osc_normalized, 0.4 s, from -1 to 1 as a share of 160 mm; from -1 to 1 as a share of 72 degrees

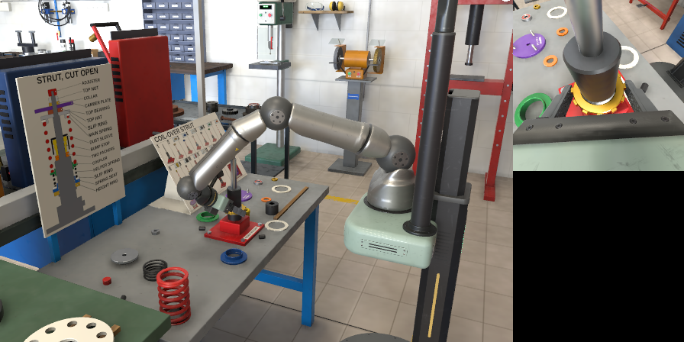R 551 99 811, -28 -76 -59, -94 34 0, 82. Base. Camera -172 1387 1483, 41 -84 -34, -90 -44 -1

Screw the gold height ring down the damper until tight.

[0.003, 0.001, 0.005, -0.002, 0.000, -0.164, -0.30, 0.000, 0.000, 0.000]
